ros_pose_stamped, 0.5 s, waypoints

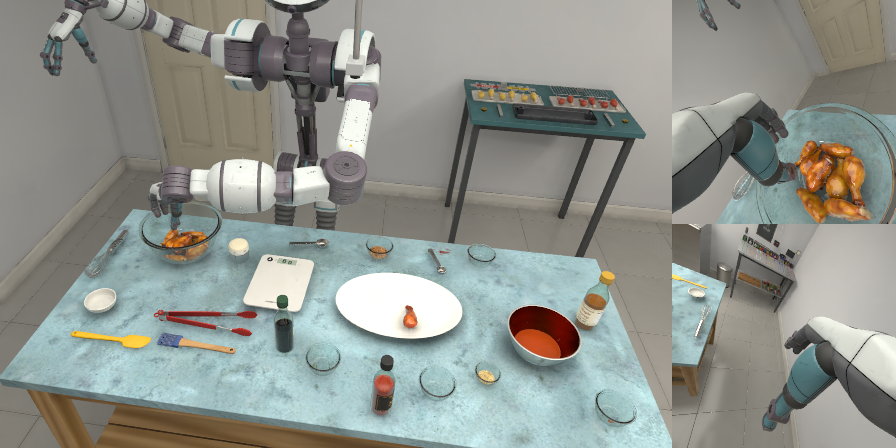R 192 -742 447, 1 0 -100, 94 -34 1, 119, tips 21 -14 152, 30 130 154, 6 130 155. L 529 -280 138, -6 -17 -98, 57 80 -17, 51, tips 21 -22 153, 30 -94 155, 6 -94 155. Base. Camera 1605 468 1060, -78 -16 -61, -22 97 3
right_pose: {position: {x: 0.1916, y: -0.7423, z: 0.4469}, orientation: {x: 0.817, y: 0.576, z: 0.005, w: 0.001}}
right_gripper: {position: 0.1190}
right_thumb: {thumb_x: 0.0213, thumb_y: -0.0137, thumb_z: 0.1519}
right_index: {index_x: 0.0299, index_y: 0.1296, index_z: 0.1536}
right_middle: {middle_x: 0.0058, middle_y: 0.1303, middle_z: 0.1545}
left_pose: {position: {x: 0.5287, y: -0.2799, z: 0.1379}, orientation: {x: -0.301, y: -0.950, z: 0.089, w: 0.002}}
left_gripper: {position: 0.0509}
left_thumb: {thumb_x: 0.0211, thumb_y: -0.0223, thumb_z: 0.1530}
left_index: {index_x: 0.0301, index_y: -0.0935, index_z: 0.1549}
left_middle: {middle_x: 0.0056, middle_y: -0.0936, middle_z: 0.1547}
base: {forward: 0.0000, left: 0.0000, turn_left: 0.000}

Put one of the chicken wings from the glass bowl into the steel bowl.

right_pose: {position: {x: 0.1920, y: -0.7399, z: 0.4485}, orientation: {x: 0.817, y: 0.576, z: 0.004, w: 0.002}}
right_thumb: {thumb_x: 0.0212, thumb_y: -0.0135, thumb_z: 0.1519}
right_index: {index_x: 0.0300, index_y: 0.1295, index_z: 0.1536}
right_middle: {middle_x: 0.0057, middle_y: 0.1302, middle_z: 0.1545}
left_pose: {position: {x: 0.5323, y: -0.2560, z: 0.0664}, orientation: {x: -0.294, y: -0.946, z: 0.139, w: -0.020}}
left_gripper: {position: 0.0506}
left_thumb: {thumb_x: 0.0212, thumb_y: -0.0223, thumb_z: 0.1530}
left_middle: {middle_x: 0.0054, middle_y: -0.0930, middle_z: 0.1551}
base: {forward: 0.0002, left: 0.0000, turn_left: 0.000}
